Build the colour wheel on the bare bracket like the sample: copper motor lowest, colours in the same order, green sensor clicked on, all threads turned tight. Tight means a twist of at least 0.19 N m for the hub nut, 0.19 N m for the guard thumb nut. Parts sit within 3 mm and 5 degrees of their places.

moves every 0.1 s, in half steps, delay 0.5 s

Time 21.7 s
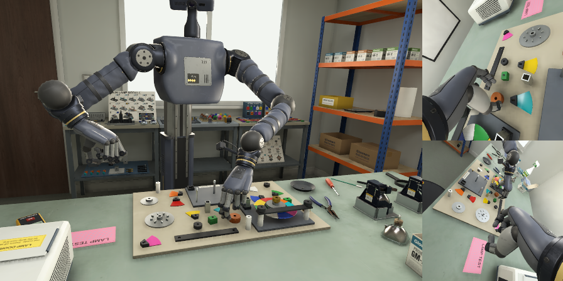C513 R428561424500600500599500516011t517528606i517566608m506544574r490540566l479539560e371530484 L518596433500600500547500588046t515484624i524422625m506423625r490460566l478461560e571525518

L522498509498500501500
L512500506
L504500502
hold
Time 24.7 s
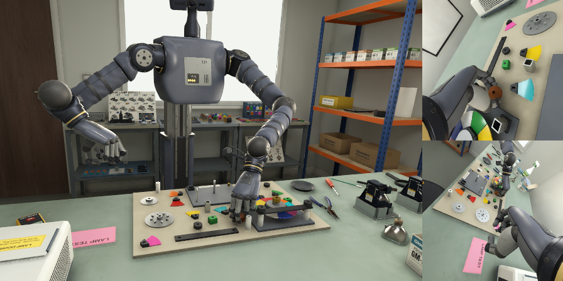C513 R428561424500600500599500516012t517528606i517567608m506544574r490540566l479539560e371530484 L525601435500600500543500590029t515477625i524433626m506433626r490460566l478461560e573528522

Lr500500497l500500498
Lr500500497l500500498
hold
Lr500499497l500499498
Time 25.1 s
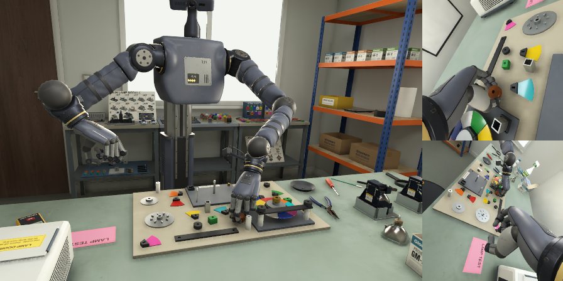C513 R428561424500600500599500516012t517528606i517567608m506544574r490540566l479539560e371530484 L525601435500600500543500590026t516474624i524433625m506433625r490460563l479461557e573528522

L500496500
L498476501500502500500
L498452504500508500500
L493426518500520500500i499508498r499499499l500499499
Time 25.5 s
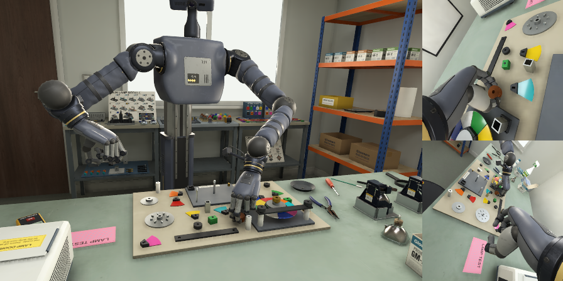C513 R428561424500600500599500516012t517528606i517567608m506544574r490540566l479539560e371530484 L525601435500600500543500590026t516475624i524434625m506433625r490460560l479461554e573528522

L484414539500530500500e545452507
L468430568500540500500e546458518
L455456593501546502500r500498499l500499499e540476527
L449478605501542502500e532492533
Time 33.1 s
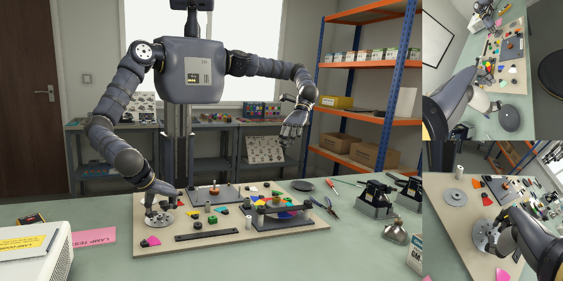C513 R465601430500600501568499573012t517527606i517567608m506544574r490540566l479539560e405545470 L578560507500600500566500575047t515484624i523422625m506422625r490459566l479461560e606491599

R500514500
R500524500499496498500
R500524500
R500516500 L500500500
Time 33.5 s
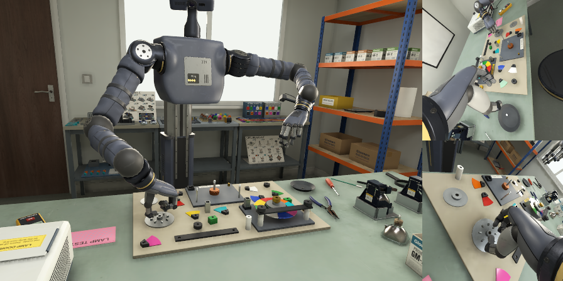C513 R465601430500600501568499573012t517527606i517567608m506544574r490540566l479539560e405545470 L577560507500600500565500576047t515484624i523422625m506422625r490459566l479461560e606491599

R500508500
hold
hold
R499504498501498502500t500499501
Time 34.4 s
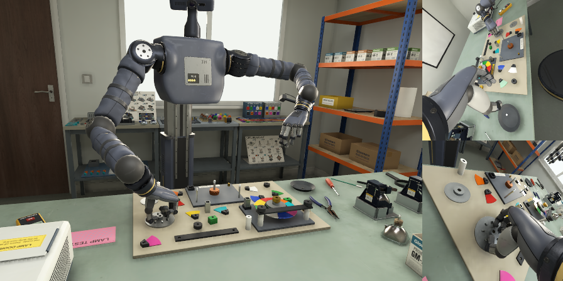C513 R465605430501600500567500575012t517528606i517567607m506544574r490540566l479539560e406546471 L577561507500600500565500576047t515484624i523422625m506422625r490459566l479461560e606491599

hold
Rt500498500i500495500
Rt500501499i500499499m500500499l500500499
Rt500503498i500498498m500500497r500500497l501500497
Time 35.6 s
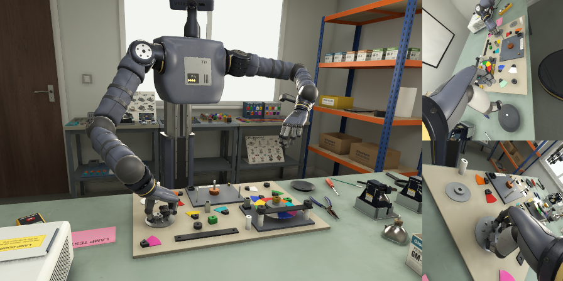C513 R465605430500600500566500575004t518532606i518559607m506544571r490540563l479539557e407546470 L577560507500600500565500576047t515484624i523422625m506422625r490459566l479461560e606491599

Lt499512501i497487501m499520487
Rm500501499r499501499l500501499 Lt499521501i494478500m499529471
Lt500524498i494477497m500528458
Lt501518498i495485497m501515463
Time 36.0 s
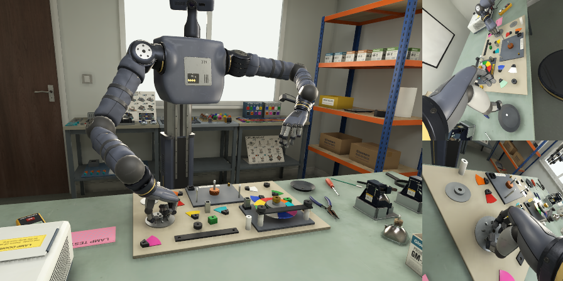C513 R465605430500600500566500575004t518532606i518559608m506544567r490540560l479540554e407546470 L577561507500600500565500576047t515484624i523422625m506422625r490459566l479461560e606491599

Li497494498
hold
Lm500500497
R500498503 Lt499495501i499504501
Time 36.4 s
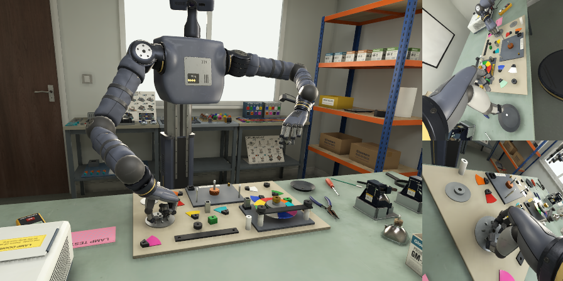C513 R465605430500600500566500575004t518532606i518559608m506544565r490541559l478541553e407546470 L577561507500600500565500576062t514503625i518400626m505451597r490459566l479461560e606491599

R500478503 Lt500487501i500512501
R501452502500502500500 Lt500485500i500512501
R510428510500504500500 Lt500487496i500510499
R523418528500506500500 Lt500489490i500510490
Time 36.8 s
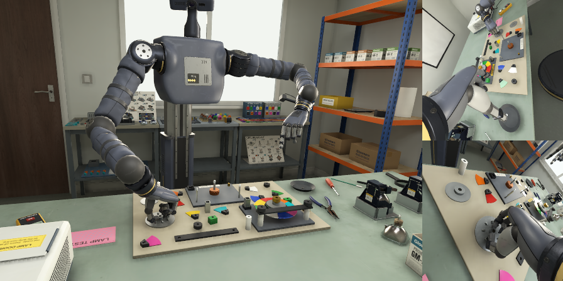C513 R465605430500600500566500575004t518532606i518559608m506545565r490542558l478541553e407546470 L577561507500600500565500576071t515512623i515395624m506456575r490459566l479461560e606491599

R546442555500508500500 Lt500488484i500513484
R570478580500510500500 Lt501490486i501511484
R582496591500510500500 Lt501488491i501509490
R583500592500508500500 Lt501491497i501505498
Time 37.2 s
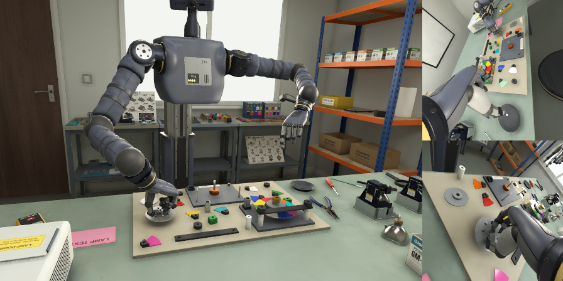C513 R466596431500600500567500575004t518533606i518559608m506545565r490542558l478541553e404545470 L577561507500600500565500576049t515497623i515408625m506456574r490459566l479461560e606491599

R582500594502508499500 Lt500497499i501503498m500500499l500500499
R579500593502508499500e541534539 Lt500500499i500503500m500501500l500501500
R574500587500508500500e543532538 Lt500499500i500504500
R570498578500506500500e541526532
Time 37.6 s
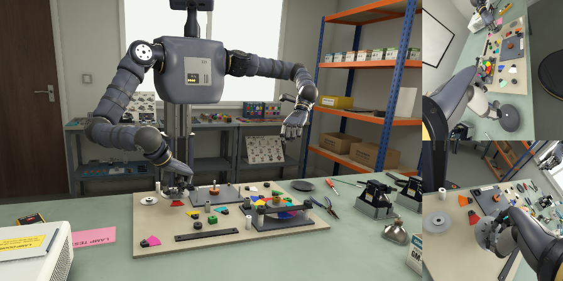C513 R477589444500600500571500571004t518533606i518559608m506545565r490542558l478541553e403547473 L577561507500600500565500576030t516484608i516422609m506456574r490459566l479461560e606491599

R553498558502504499500 Lt500497500
R535500541 Lt500499499i500502499l500499500
R515500521499502498500 Lt501495499i501506498m500500498r500500498l500499498
R505500506 Lt500501500i500502499m500499500r500501500l500499500
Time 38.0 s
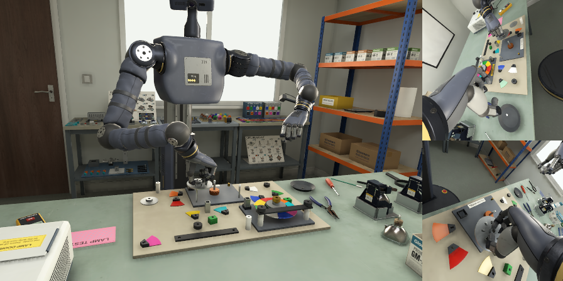C513 R497589466500600500576500566004t518533606i518559608m506545565r490542558l478541553e413556483 L577561507500600500565500576021t516479606i517428608m506457574r490459566l479461560e606491599

Lt501497500i501504499m500499498r500500499l500500499
Lt500501501i499497501m500500501r500500501l500500501
Lm500500501
R499504498500500497500 Lt500501500
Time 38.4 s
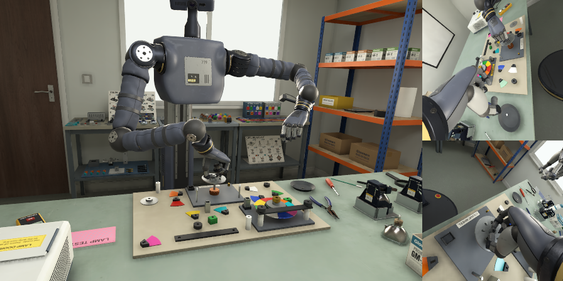C513 R505589475500600500577500564004t518533606i518559608m506545565r490542558l478541553e418558486 L577561507500600500565500576018t516476606i517431608m506457574r490459566l479461560e606491599

R499508498 Li500499500
R499510498500502497500
R502510499
R500510500
R500510500
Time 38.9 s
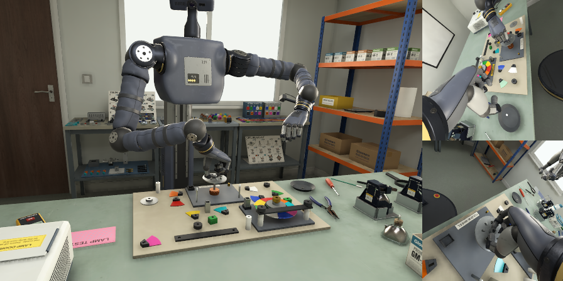C513 R506589475501600500577500564004t518533606i518559608m506545565r490542558l478541553e418558487 L577561507500600500565500576016t517475607i517431608m506457574r490460566l478461559e606491599

R500512500
R498512501
R498508501
hold
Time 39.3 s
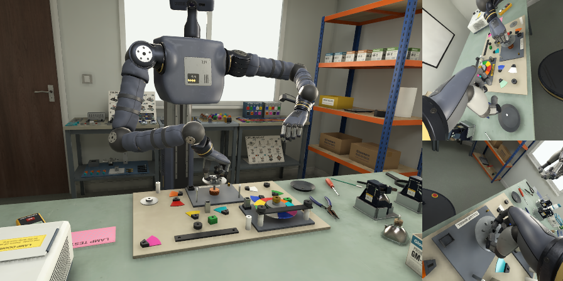C513 R506591475502600500578498563004t518533606i518559608m506545565r490542558l478541553e418559488 L577561507500600500565500576017t517475606i517431608m506456574r490460566l478461560e606491599

hold
R500502500
R500516500
R500530500
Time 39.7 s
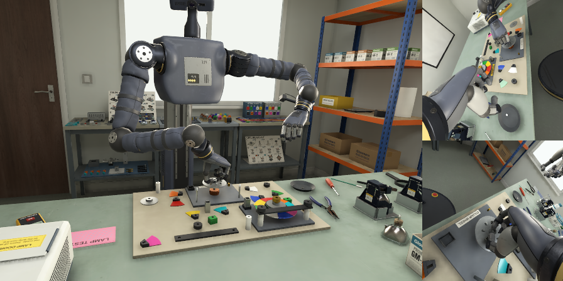C513 R506593475502600500578498563004t518533606i518559608m506545565r490542558l478541553e417559488 L577561507500600500565500576017t517475606i517431608m506456574r490460566l478461560e606491599

R500526500
R500512500t500501499i501497499
R500504500t500501500i500499500
Rt500499500i500501500
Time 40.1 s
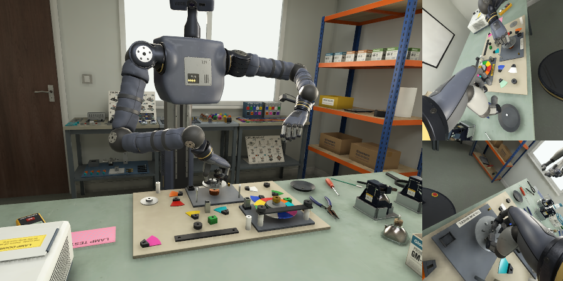C513 R506594475502600500578498563004t518533606i518559608m506545565r490542558l478541553e417559489 L577561507500600500565500576017t517475606i517431608m506456574r490460566l478461560e606491599

Rt500498500i499502500
Rt500496501i500503499
Rt500495500i500504499
Rt500494501i500505500m500499504r500499503l500499502
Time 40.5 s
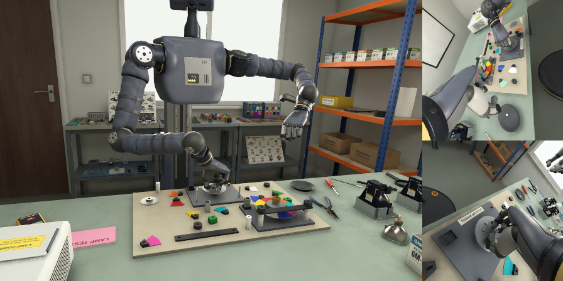C513 R506599475502600500578498563004t518533606i519559608m506545565r490542558l478541553e417559489 L577561507500600500565500576017t517475606i517431608m506456574r490460566l478461560e606491599

Rt499495500i499504500m500500506r500499505l501498503
Rt499496500m500499507r500500504l500499502
Rm500500505r500501503l500500502
Rr500500502l500500502
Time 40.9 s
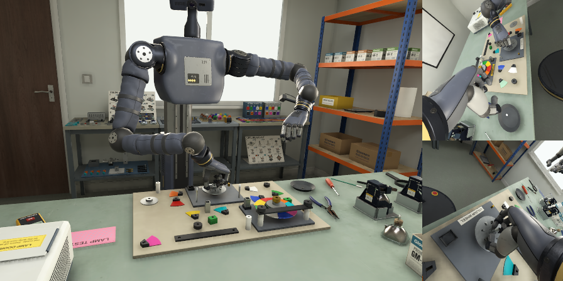C513 R506599475502600500578498563007t518531607i518561608m506545565r490542558l478541553e417559489 L577561507500600500565500576017t517475606i517431608m506456574r490460566l478461560e606491599

Rt500499500i500499500m500500502r500499503l501499504
Rt500503500i500496499m500500499r500499501l501500502
R500496500m500500497r500500497l501501498
R500478500r500500497l501500497
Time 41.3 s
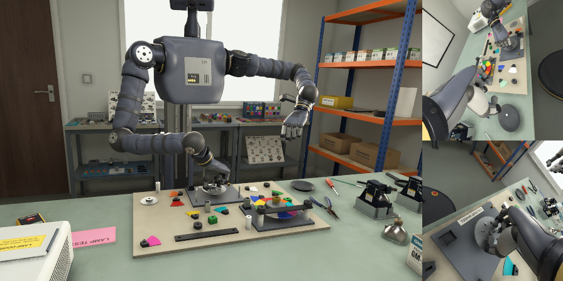C513 R506599475502600500578498563014t517526606i518566608m506544571r490541562l478539555e417559489 L577561507500600500565500576017t517475606i517431608m506456574r490460566l478461560e606491599

R500458500t500500501i499503501m500500502r500500502l500500501
R500438500m500500502r500500502l500500502
R500454500t500499500m500500502r500500502l500500502e508498491
Ri500501500m500500501r500500501l500500501
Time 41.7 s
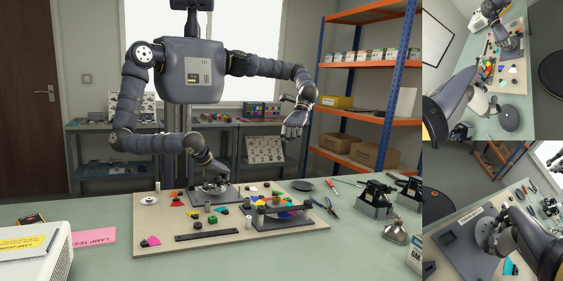C513 R506599475502600500578498563014t517526606i517566608m506544574r490540565l479539559e417559489 L577561507500600500565500576017t517475606i517431608m506456574r490460566l478461560e606491599

hold
R500500500m500500501r500500501l500500501
R500486500
R500468500
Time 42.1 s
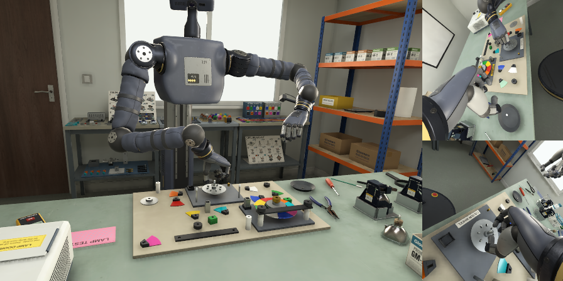C513 R506590475502600500578498563012t517528607i517566608m506544573r490540565l479539558e417558487 L577561507500600500565500576017t517475606i517431608m506456574r490460566l478461560e606491599

R500460500
R500462500
R500474500
hold
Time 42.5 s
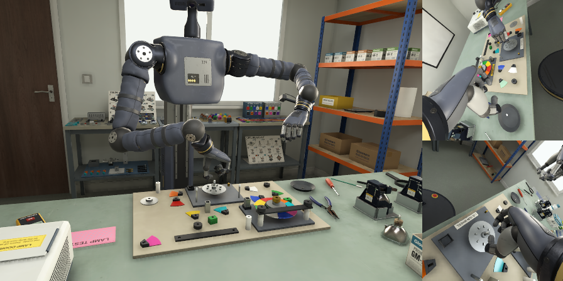C513 R506588475502600500578498563013t517527606i517567608m506543574r490540566l478539559e418559487 L577561507500600500565500576017t517475606i517431608m506456574r490460566l478461560e606491599

R500498500
hold
hold
Rt500499502i499502503
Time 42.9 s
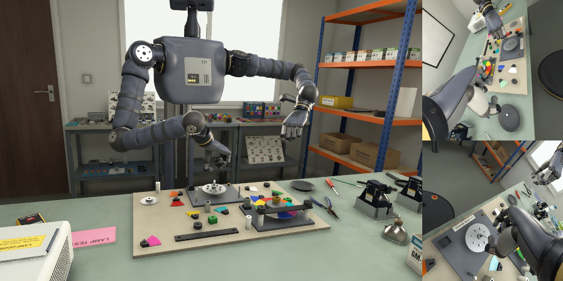C513 R506581475502600500578498563013t517527606i517567608m506543574r490540566l478539559e419558485 L577561507500600500565500576017t517475606i517431608m506456574r490460566l478461560e606491599

Rt501493511i498511513
Rt502478518i497526517
Rt499468515i499534512
Rt497469507i500523504
Rt499482500
Rt499492499i501504499
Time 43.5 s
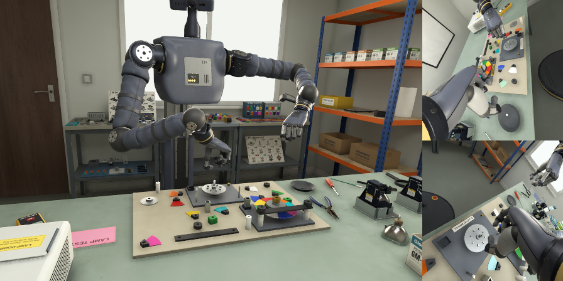C513 R506580475502600500578498563016t517526609i516570613m506544574r490540566l478539559e419557484 L577561507500600500565500576017t517475606i517431608m506456574r490460566l478461560e606491599

Rt499497499
hold
Ri500502499
hold
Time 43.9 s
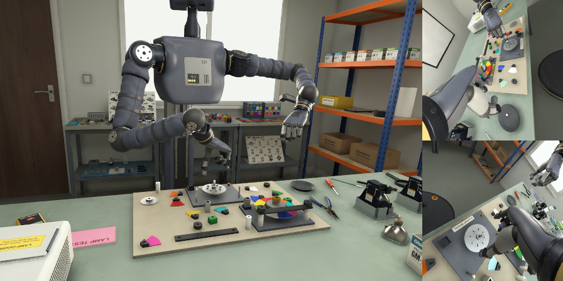C513 R506580475502600500578498563066t516491624i515601625m506544574r490540566l478539559e419558484 L577561507500600500565500576017t517475606i517431608m506456574r490460566l478461560e606491599

R494500492500502500500t500511501i499494501
R485504474500508500500t500516501i499488501
R470510450500520500500t500515501i499489500
R454516425500534500500t500512500i500493499
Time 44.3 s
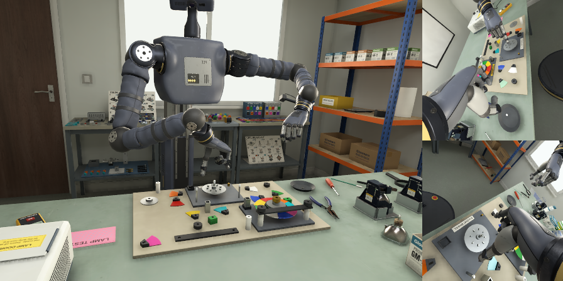C513 R506580475502600500578498563071t515488623i516605624m506544574r490540566l478539559e419558484 L577561507500600500565500576017t517475606i517431608m506456574r490460566l478461560e606491599

R445518406501546502500t500513500i500493499e456496511
R439520398501556502500t500514500i500489500e458496517
R437520395498564501500t500512500i500488500e460498520
R439520394498570501500t500510500i500488500
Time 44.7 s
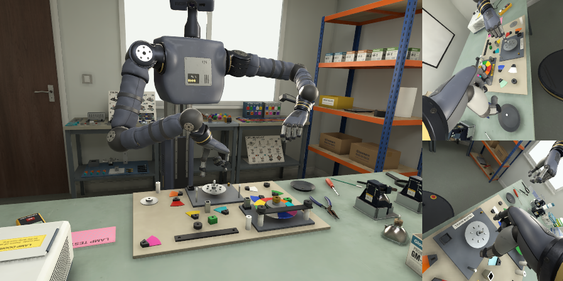C513 R503581469502600500582498557050t515502624i515592626m506544574r490540566l478539559e416557484 L577561507500600500565500576017t517475606i517431608m506456574r490460566l478461560e606491599

R439520394500572503500t500499500i500495500
R437520392500574503500t501502499i501495499m500500499r500500499l501500499
R437520392500572500500t500502500i500495500m500500501r500500501l501500500
R439520394500568500500i500495500r500500501e514506505
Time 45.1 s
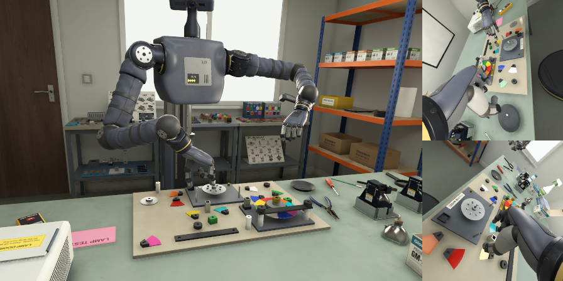C513 R490585448501600500598499520030t515517624i515581626m506544574r490540566l478539559e406556487 L577561507500600500565500576017t517475606i517431608m506456574r490460566l478461560e606491599

R441520397498560501500t500503500m500500501r500500501
R446522403498548501500t500503499i500497499m500500499r500500499
R454524417498540501500t500501500i500499500m500500499r500500499
R471528444498532501500t500502500i500497500
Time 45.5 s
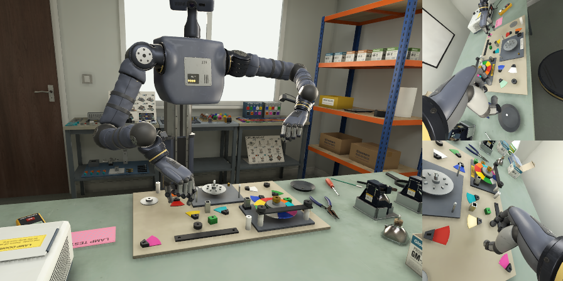C513 R478589427500600500596500472024t515520624i515574625m506544574r490540566l479539559e403556489 L577561507500600500565500576017t517475606i517431608m506456574r490460566l478461560e606491599

R486524471498522501500t500505499i500494499m500500497r500500497l500500498
R497512490t500500501i500501500m500500501r500500501l500499500
Rt500499500i500502500r500500501l500500501
R501500502500500500500
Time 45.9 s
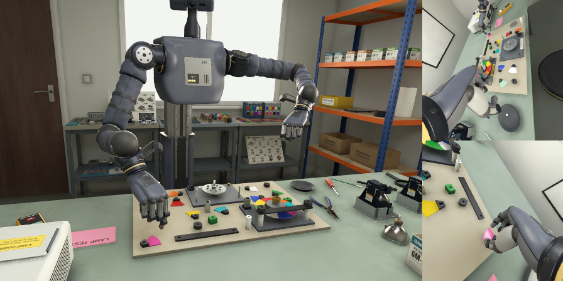C513 R464594404500600500575500433017t515524624i515569625m506543574r490540566l479539559e407556487 L577561507500600500565500576017t517475606i517431608m506456574r490460566l478461560e606491599

hold
R500504500t500499500
R502516499500502500500
R502522499
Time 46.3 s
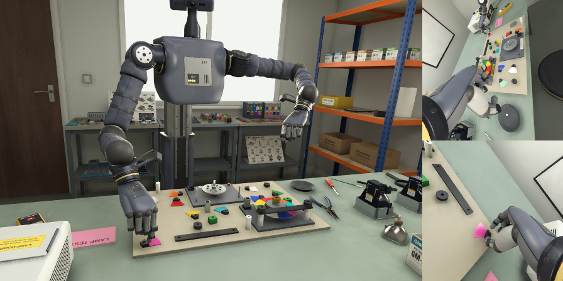C513 R462597400500600500568500426016t515525624i515568625m506543574r490540566l479539559e409557487 L577561507500600500565500576017t517475606i517431608m506456574r490460566l478461560e606491599

R502520499
R500512500
R500506500
hold
hold
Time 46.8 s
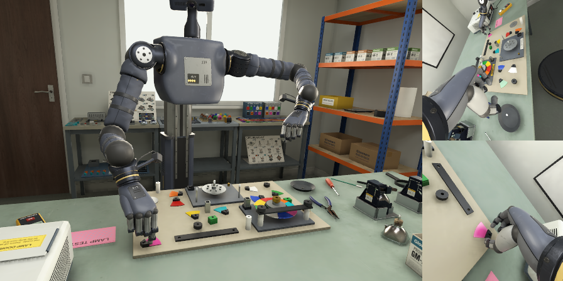C513 R462599400500600500567500426017t515524624i515569625m506543575r490540566l479539560e410557487 L577561507500600500565500576017t517475606i517431608m506456574r490460566l478461560e606491599

Rt500504500i500497500
hold
Ri500496500
Rt500504500i500496500
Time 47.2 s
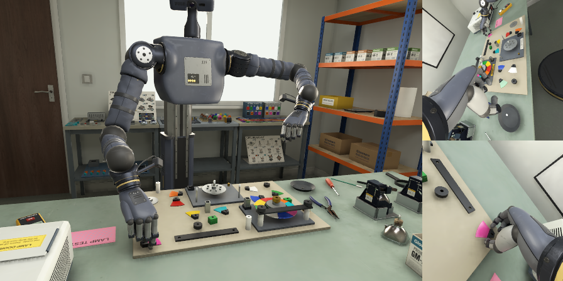C513 R462601400500600500567500426017t515524624i515569625m506543575r490540566l479539560e410557487 L577561507500600500565500576017t517475606i517431608m506456574r490460566l478461560e606491599

Rt500504500i500495500
Ri500495500
Rt500504500i500494500
Rt500502500i500495499m500500499
Rt500504499i501492498m500500497r500500497l500500498
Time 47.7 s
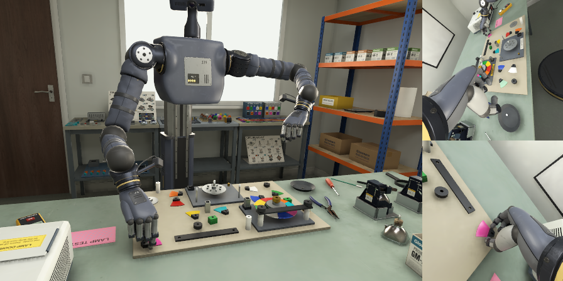C513 R462601400500600500567500426013t515527624i515568625m506543575r490540566l479539560e410557487 L577561507500600500565500576017t517475606i517431608m506456574r490460566l478461560e606491599

hold
Rt500507498i501491498m500500497r500500497l501500497
Rm500500497r500500497
Rm500500497r500500497l501500498
